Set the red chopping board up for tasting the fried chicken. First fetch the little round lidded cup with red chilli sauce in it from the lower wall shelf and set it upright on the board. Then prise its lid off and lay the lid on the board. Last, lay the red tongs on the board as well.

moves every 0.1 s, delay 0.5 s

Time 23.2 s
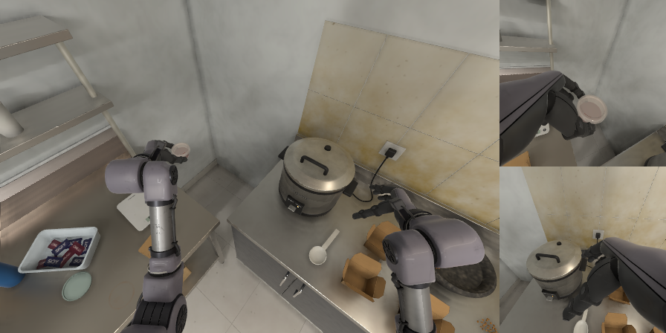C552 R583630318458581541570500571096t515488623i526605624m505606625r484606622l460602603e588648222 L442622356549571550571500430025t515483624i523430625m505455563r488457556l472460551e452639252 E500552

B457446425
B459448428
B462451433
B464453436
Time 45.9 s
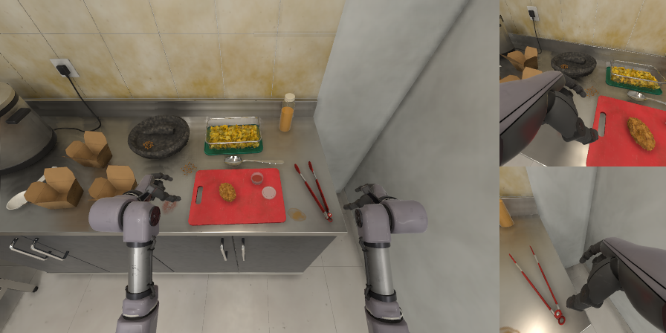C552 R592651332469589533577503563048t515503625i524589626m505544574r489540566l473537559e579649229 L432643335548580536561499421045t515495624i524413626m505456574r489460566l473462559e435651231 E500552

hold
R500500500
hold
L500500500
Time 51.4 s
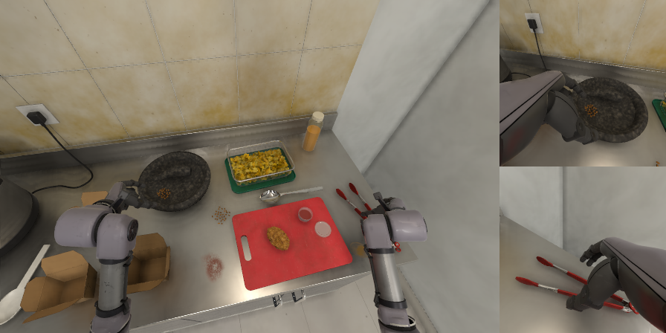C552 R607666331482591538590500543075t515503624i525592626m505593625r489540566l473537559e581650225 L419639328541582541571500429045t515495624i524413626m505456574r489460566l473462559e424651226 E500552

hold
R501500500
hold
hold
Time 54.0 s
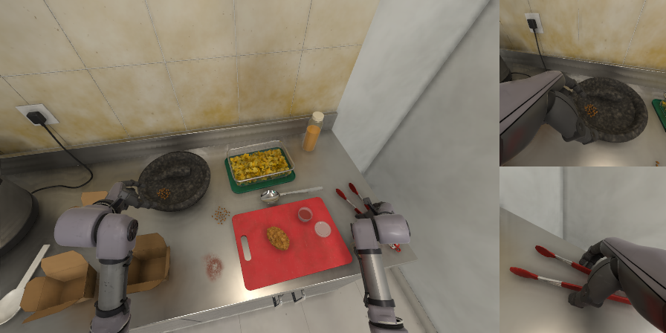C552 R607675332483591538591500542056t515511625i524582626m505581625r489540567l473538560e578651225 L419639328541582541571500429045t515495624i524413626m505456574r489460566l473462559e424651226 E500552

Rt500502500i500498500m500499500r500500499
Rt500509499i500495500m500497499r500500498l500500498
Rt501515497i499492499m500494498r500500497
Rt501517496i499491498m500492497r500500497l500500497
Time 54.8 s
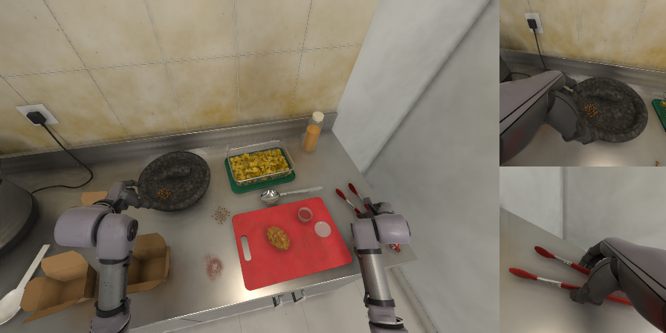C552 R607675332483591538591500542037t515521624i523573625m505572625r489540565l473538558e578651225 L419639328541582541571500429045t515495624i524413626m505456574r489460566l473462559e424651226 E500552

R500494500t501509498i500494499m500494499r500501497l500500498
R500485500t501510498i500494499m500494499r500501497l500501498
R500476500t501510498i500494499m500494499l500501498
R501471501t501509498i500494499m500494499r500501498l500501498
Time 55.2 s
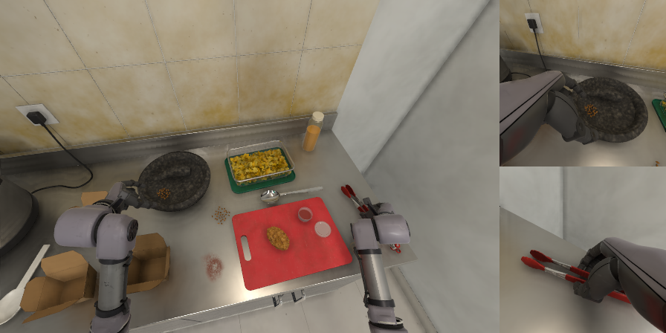C552 R607675332483591538591500542019t515530623i522565624m505564623r489540561l473538556e578651225 L419639328541582541571500429045t515495624i524413626m505456574r489460566l473462559e424651226 E500552

R500469501t501509497i500493498m500494498l500501498
R500471500t500509497i500493498m500494498r500502499
R500479500l500501499
R500490500
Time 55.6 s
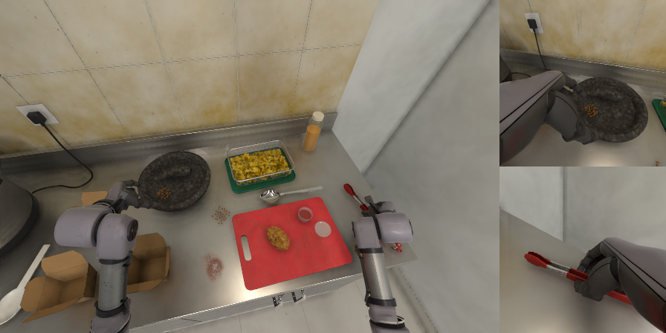C552 R607670332483591538591500542011t515535623i522561624m505560624r488541557l473538553e579650226 L419639328541582541571500429045t515495624i524413626m505456574r489460566l473462559e424651226 E500552

Rt501510497m500495498
Ri500494499m500494498
hold
hold
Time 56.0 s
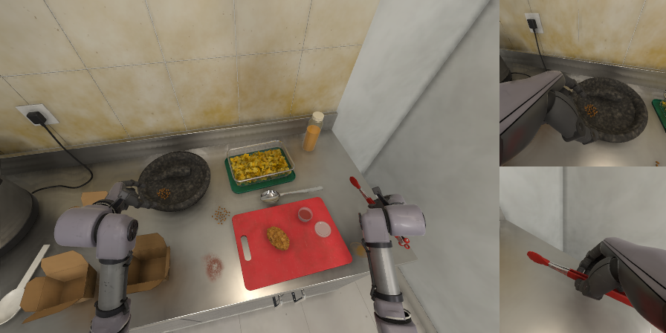C552 R607658332483591538591500542007t515536622i521558624m505557624r488543556l472540551e581649229 L419639328541582541571500429045t515495624i524413626m505456574r489460566l473462559e424651226 E500552

R493498495500495500500t501512497i500493498m500494498
R484495490500490500500
R477493485500486500500
R473492483500484501500t501513496i500492498m500492497
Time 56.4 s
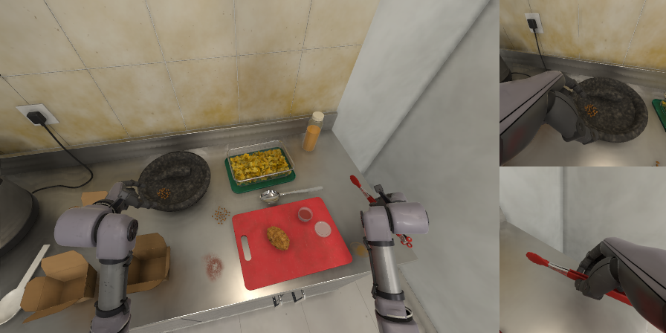C552 R607658332483591538591500542007t515536623i521558624m505557624r488543556l472540551e581649229 L419639328541582541571500429045t515495624i524413626m505456574r489460566l473462559e424651226 E500552

R471492482500482501500
R470491481500481500500
R470491480500480500500
R469492481500480501500
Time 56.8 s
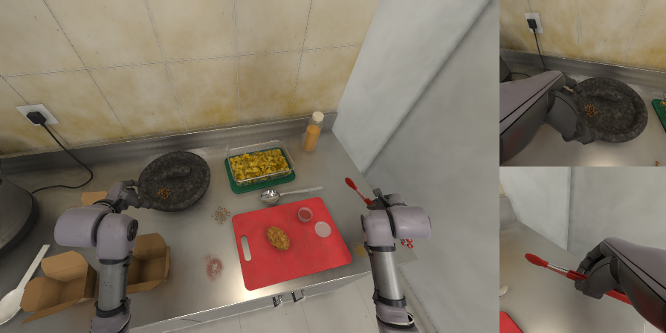C552 R601656329478591536585500552007t515536623i521558625m505557625r488543556l472540551e581650225 L419639328541582540571500429045t515495624i524413626m505456574r489460566l473462559e424651226 E500552

R469491481500481501500
R469492481500481501500
R468493481500480501500
R469496481499480501500
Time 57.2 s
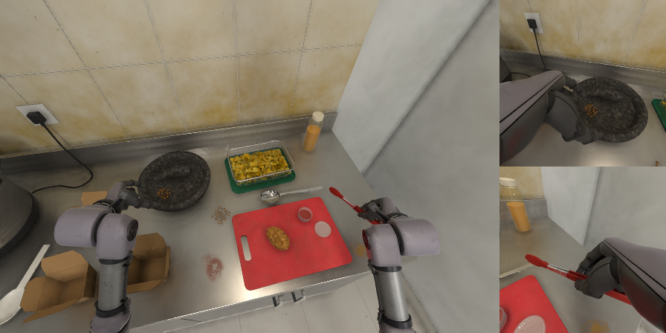C552 R588653320470591529569499573007t514535624i521557625m505556625r488543556l472540551e582652218 L419639328541582540571500429045t515495624i524413626m505456574r489460566l473462559e424651226 E500552

R469498481499481500500
R468499481500481500500
R468500482500481501500
R469500482500480501500
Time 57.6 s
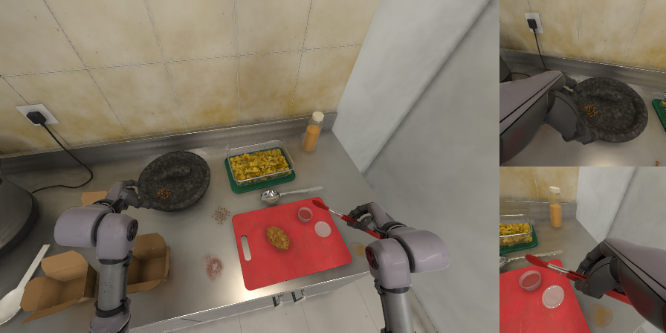C552 R575650312463591520546499589007t514535624i521557625m505556625r488543556l472540551e582653212 L419639328541582541571500429045t515495624i524413626m505456574r489460566l473462559e424651226 E500552

R469500482500481501500
R468500481499481501500
R468501481499481501500
R471503484500482500500
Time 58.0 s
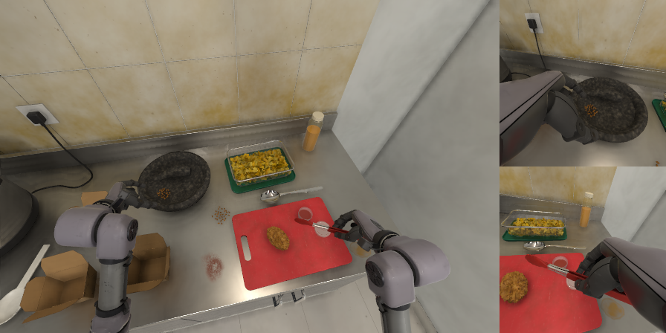C552 R562649303459591509520500598007t514535624i521557625m505556625r488543556l472540551e577655209 L419639328541582541571500429045t515495624i524413626m505456574r489460566l473462559e424651226 E500552

R477515487500486500500
R483527491500490500500
R491533494499495500500
R498533498
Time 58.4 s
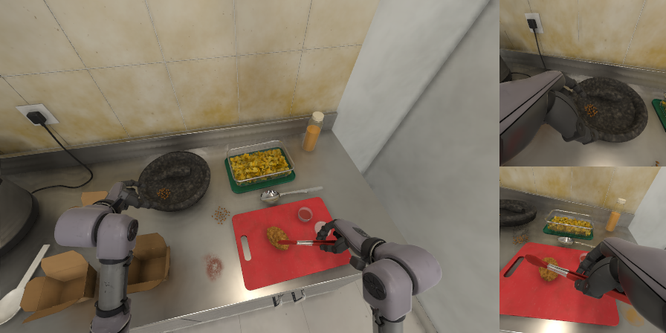C552 R548650295458591497493500600007t514535624i521557625m505556625r488543556l472540551e568657208 L419639328541582541571500429045t515495624i524413626m505456574r489460566l473462559e424651226 E500552

R500529500
R500525500
R500520500
R501516500
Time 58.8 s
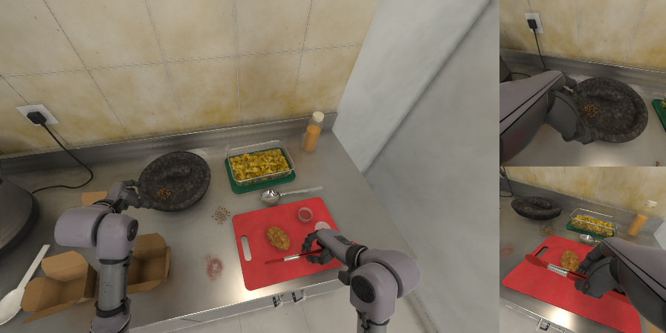C552 R541659290459591490477500597006t514535624i521557625m505556625r488543556l472540551e558658203 L419639328541582541571500429045t515495624i524413626m505456574r489460566l473462559e424651226 E500552

R501509501
hold
hold
Rt501511497i500494498m500495498
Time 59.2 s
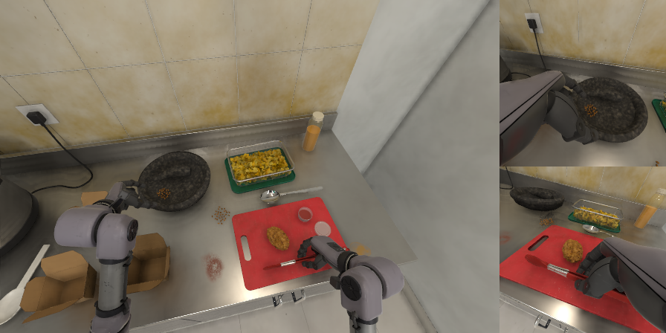C552 R541670290459591490477500597006t514535624i521557625m505556625r488543556l472540551e558658197 L419639328541582541571500429045t515495624i524413626m505456574r489460566l473462559e424651226 E500552

Rt500504499i500498499m500498499
Rt500499500i500501500m500501500
hold
Ri500501500m500501500
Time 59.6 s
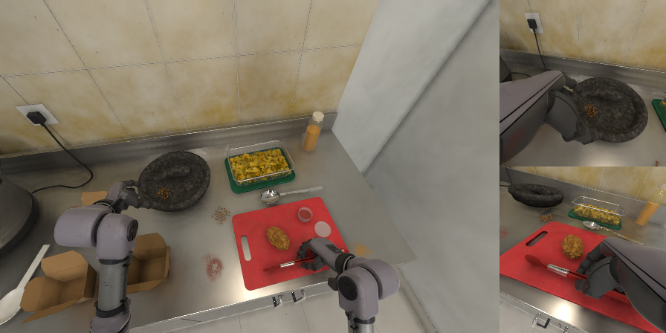C552 R541673290459591490477500597006t514535624i521557625m505556625r488543556l472540551e558658197 L419639328541582541571500429045t515495624i524413626m505456574r489460566l473462559e424651226 E500552

Rt500502499i500500499m500500499
Rt500501499i500502500m500502500
Rt501497499i501508500m500508500r500499503l500499502
Rt501493499i501512499m500512499r500498506l500498505
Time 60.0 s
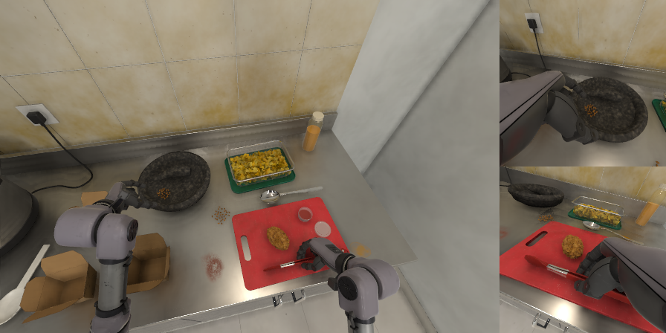C552 R541672290459591490477500597013t514531625i521559625m505558625r488543556l472540551e558658197 L419639328541582541571500429045t515495624i524413626m505456574r489460566l473462559e424651226 E500552

Rt501491499i501514499m500515499r500497507l501498505
Rt501489499i501515499m500516499r500498506l500499505
Rt501488499i501514499m500516499r500499504l500500504
Rt501488499i501511499m500508500
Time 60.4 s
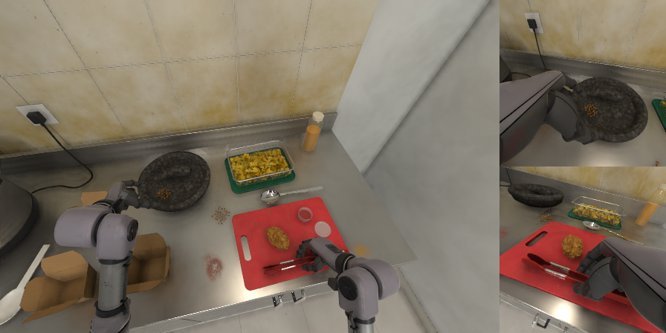C552 R541672290459591490477500597022t514526625i522563626m505563626r488543556l472540551e558658197 L419639328541582541571500429045t515495624i524413626m505456574r489460566l473462559e424651226 E500552

Rt500494501i500504501m500503501r500500502
Rt499500501i500499501m500499501
hold
hold
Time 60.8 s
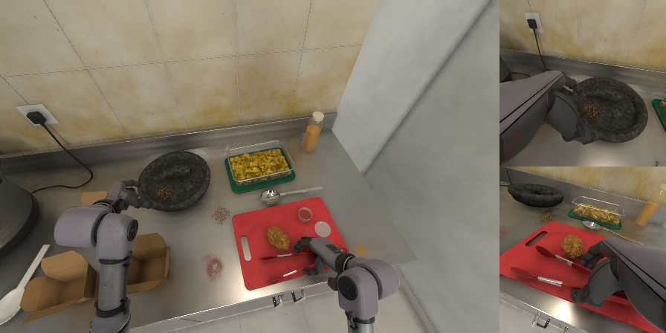C552 R541673290459591490478500597056t515512623i524583624m505583624r489540564l473538558e558658197 L419639328541582541571500429045t515495624i524413626m505456574r489460566l473462559e424651226 E500552

Ri500499500
hold
hold
hold
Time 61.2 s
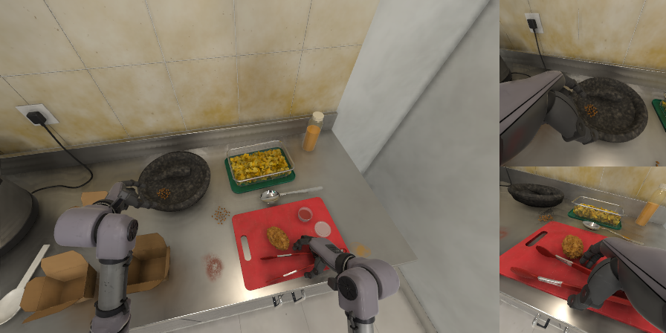C552 R541673290459591490477500597064t515507624i524586625m505586625r489540566l473538559e558658197 L419639328541582541571500429045t515495624i524413626m505456574r489460566l473462559e424651226 E500552

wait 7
R500498500
R501486500
R502472500
R506460502500500501500
R512456504500501502500
R526458509500503503500
R537465513499505504500
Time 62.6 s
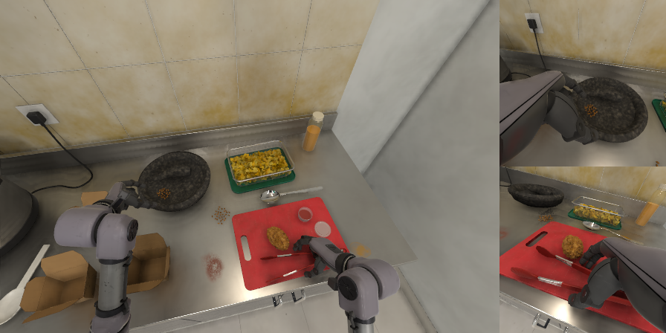C552 R541670290459591490478500597063t515508624i524585625m505586625r489540566l473538559e558658197 L419639328541582541571500429045t515495624i524413626m505456574r489460566l473462559e424651226 E500552

R544470515499507506500
R544474515499507507500
R540478514499507506500
R532482512499506505500
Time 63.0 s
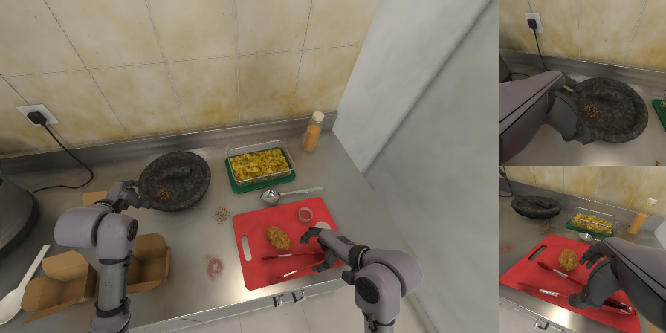C552 R547653292457590492480499598063t515508624i524585625m505586625r489540566l473538559e574656205 L419639328541582541571500429045t515495624i524413626m505456574r489460566l473462559e424651226 E500552

R518490507
R507496503
hold
hold
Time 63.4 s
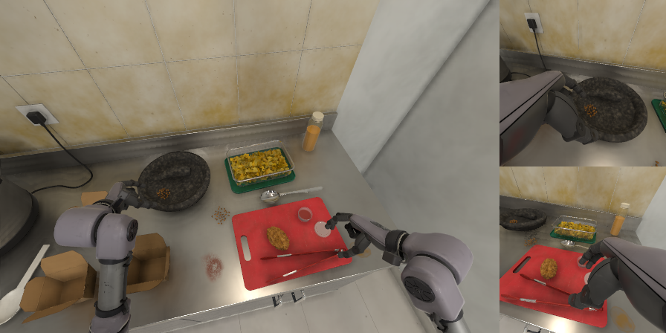C552 R564642298450586494489500599062t515508624i524585625m505586625r489540566l473538559e616633205 L419639328541582541570500429045t515495624i524413626m505456574r489460566l473462559e423651226 E500552

hold
hold
R500501500
hold
